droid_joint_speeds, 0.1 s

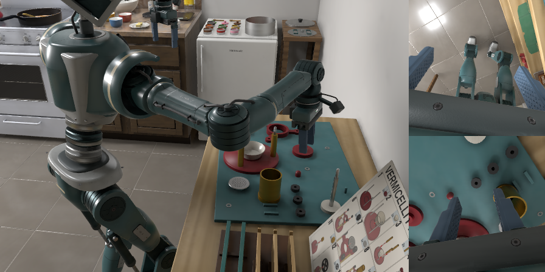R joints 112 92 -105 98 -95 97 -100, 365 -545 1040, 2 -9 -100, -96 -27 0, 44. L joints 115 40 -89 104 -67 102 -114, 409 153 1175, -1 0 -100, 0 -100 0, 110. Torso joints 432. Base. Camera -459 -1047 1608, 57 65 -50, 74 -67 -1

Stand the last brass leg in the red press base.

[-0.11, -0.20, 0.10, -0.94, -0.03, -0.05, -0.98, 0.60, 0.00, 0.00, 0.00, 0.00, 0.00, 0.00, 0.00, 0.00, 0.000, 0.000, 0.000, 0.00]
